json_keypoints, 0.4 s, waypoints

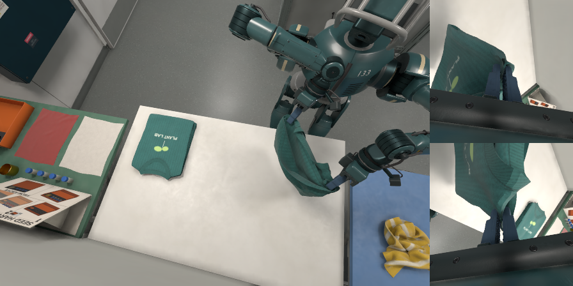R 366 -118 1187, 49 -20 -85, 78 -33 53, 7. L 548 65 1192, 47 -24 -85, 76 -38 53, 6. Base. Camera 784 -199 1886, -30 -19 -93, -40 92 -6
{"right": {"points": [307.3, -93.8, 1288.5, 355.8, -113.8, 1179.7, 376.5, -122.6, 1193.8]}, "left": {"points": [490.9, 94.0, 1293.6, 557.8, 60.1, 1199.0, 537.8, 70.1, 1185.0]}, "base": [0.0, 0.0, 0.000]}

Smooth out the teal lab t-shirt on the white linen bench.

{"right": {"points": [307.1, -94.5, 1288.7, 355.4, -114.0, 1179.8, 376.8, -122.9, 1194.3]}, "left": {"points": [491.0, 93.8, 1294.0, 558.0, 60.0, 1199.5, 537.9, 70.1, 1185.3]}, "base": [0.0, -0.3, 0.001]}
